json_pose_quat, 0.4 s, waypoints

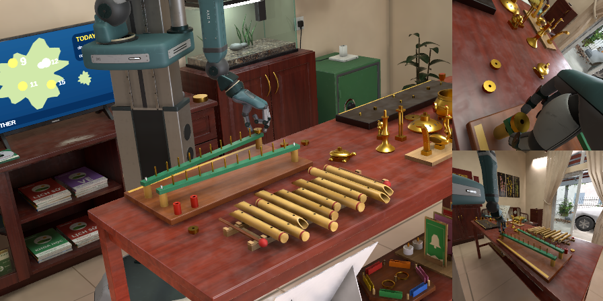R 40 452 871, 0 0 -100, -1 100 0, 19, tips 14 22 124, 18 69 126, 7 44 73. Base. Camera 1891 1069 1551, -87 -34 -36, -33 94 -10
{"arm": {"position": [0.040, 0.452, 0.871], "rotation": [0.000, -0.005, 1.000, -0.001], "gripper": 0.019, "thumb": [0.014, 0.022, 0.124], "index": [0.018, 0.069, 0.126], "middle": [0.007, 0.044, 0.073]}, "base": [0.000, 0.000, 0.000]}

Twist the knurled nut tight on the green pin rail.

{"arm": {"position": [0.041, 0.452, 0.872], "gripper": 0.002, "thumb": [0.001, 0.035, 0.124], "index": [0.030, 0.056, 0.125]}}
